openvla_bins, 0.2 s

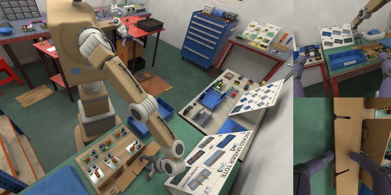R -12 351 756, -53 33 78, -57 -82 -4, 27, tips 0 -22 146, 0 21 147. L -98 -385 1051, 42 72 -54, -90 24 -37, 126, tips 0 75 146, 0 -74 147. Base. Camera 812, 12 -70 -71

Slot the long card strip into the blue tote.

127 125 127 129 128 129 55 128 128 128 128 128 128 128 128 128 128 128 128 255 128 128 128 128 128 128 128 128 128
